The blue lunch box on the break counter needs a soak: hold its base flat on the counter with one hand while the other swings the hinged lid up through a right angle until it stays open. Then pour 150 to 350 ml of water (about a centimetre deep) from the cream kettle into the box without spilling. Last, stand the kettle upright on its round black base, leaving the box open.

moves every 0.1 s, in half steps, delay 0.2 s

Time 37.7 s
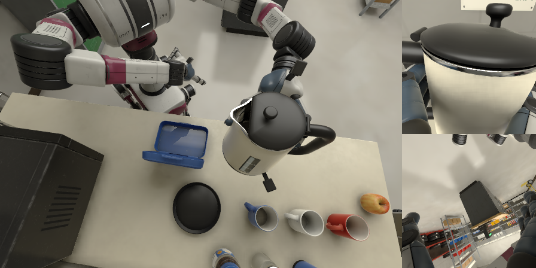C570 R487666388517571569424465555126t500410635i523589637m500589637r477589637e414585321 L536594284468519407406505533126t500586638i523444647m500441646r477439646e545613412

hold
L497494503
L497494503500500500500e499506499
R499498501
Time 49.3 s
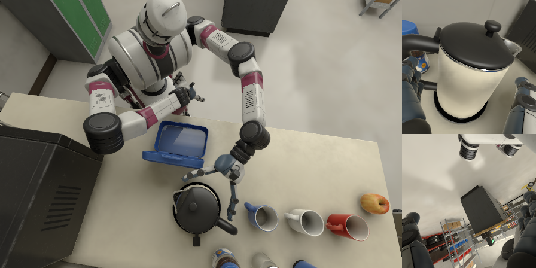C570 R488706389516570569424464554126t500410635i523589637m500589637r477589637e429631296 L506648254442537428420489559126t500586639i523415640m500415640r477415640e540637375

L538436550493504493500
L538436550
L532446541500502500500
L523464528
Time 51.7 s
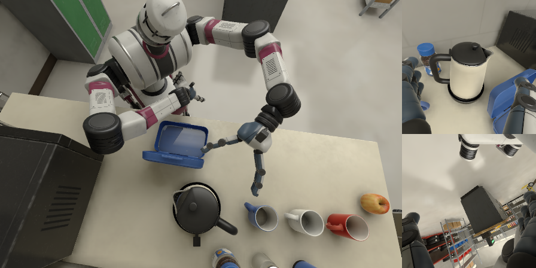C570 R488706389516570569424464554126t500410635i523589637m500589637r477589637e429631296 L519627270441535428422499563126t500586639i523415640m500415640r477415640e550628389

hold
hold
hold
hold
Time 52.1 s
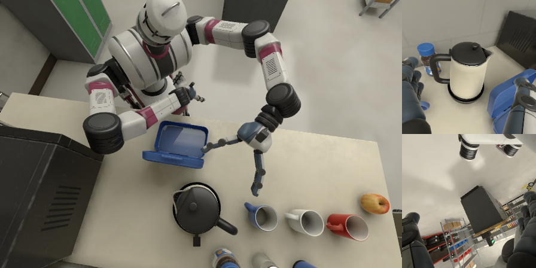C570 R488706389516570569424464554126t500410635i523589637m500589637r477589637e429631296 L519627270441535428422499563126t500586639i523415640m500415640r477415640e550628389

hold
hold
hold
hold
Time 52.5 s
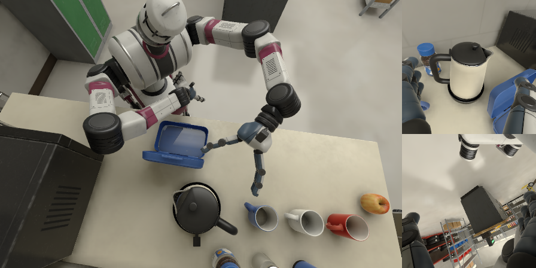C570 R488706389516570569424464554126t500410635i523589637m500589637r477589637e429631296 L519627270441535428422499563126t500586639i523415640m500415640r477415640e550628389

done
